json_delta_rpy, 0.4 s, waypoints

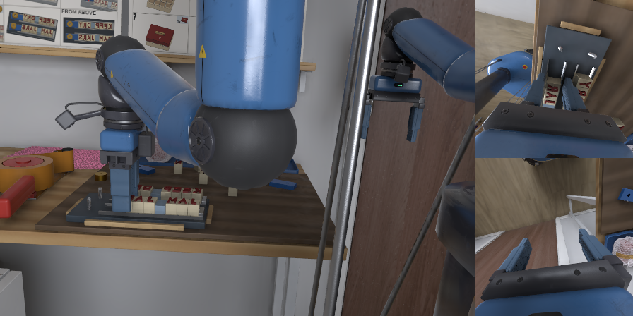R 571 -93 137, 0 0 -100, 0 100 0, 94. L 311 399 44, 1 0 -100, 100 6 1, 38. Base. Camera -300 190 288, 97 4 -25, 6 -100 6

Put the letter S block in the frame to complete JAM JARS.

{"right": {"position": {"x": 0.1, "y": 0.1, "z": -0.1}}, "left": {"position": {"x": 0.7, "y": -0.9, "z": 18.1}, "grip": 0.44}, "base": {"forward": 0.1, "left": 0.0, "turn_left": 0.0}}
